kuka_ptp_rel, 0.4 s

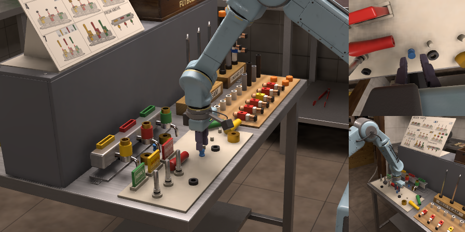R joints 7 51 6 97 -19 38 -5, 601 -32 46, 0 0 -100, 0 -100 0, 26. Torso joints 574. Base. Camera 8 1260 741, 42 -82 -39, -89 -44 -4

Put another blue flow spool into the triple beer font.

PTP_REL {A1 -0.16, A2 1.29, A3 -0.22, A4 -0.13, A5 0.21, A6 -1.37, A7 0.52}
